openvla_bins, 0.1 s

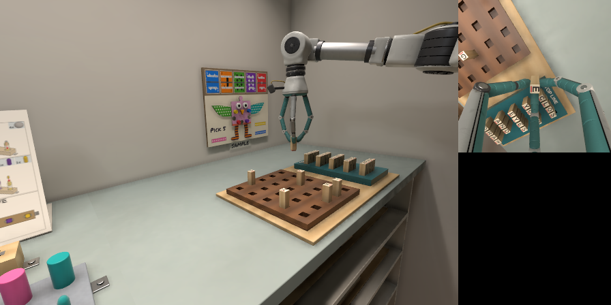R 223 -46 742, 5 97 22, 39 -23 89, 14, tips 0 -14 200, 13 8 200, -10 6 199. Base. Camera 258, -5 -97 -23

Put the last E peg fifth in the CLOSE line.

145 126 139 127 108 123 0 128 128 128 127 127 128 130 127 128 128 128 128
